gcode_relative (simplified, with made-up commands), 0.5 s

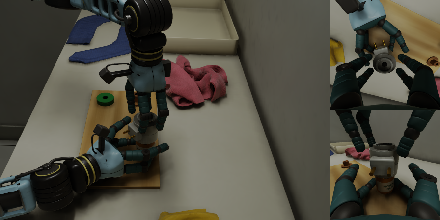R 537 15 51, 72 69 -7, 69 -72 0, 105, tips 19 -63 132, 19 58 132, -19 25 130, -19 -26 130. L 540 21 117, 0 0 -100, -37 93 0, 53, tips 18 35 131, 19 -34 131, -19 -35 131, -19 34 131. Camera 561 -605 587, 3 81 -59, 100 0 4

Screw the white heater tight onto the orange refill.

T1 G91 G1 X0.0 Y0.0 Z0.0 A0.0 B0.0 C0.0 S104.8
T2 G91 G1 X0.0 Y0.0 Z-9.6 A0.0 B0.0 C0.0 S21.4
T2 M100 (thumb) 0.0 -12.8 0.1
T2 M100 (index) 0.0 12.7 -0.2
T2 M100 (middle) 0.0 13.0 0.0
T2 M100 (ring) 0.0 -13.4 0.0
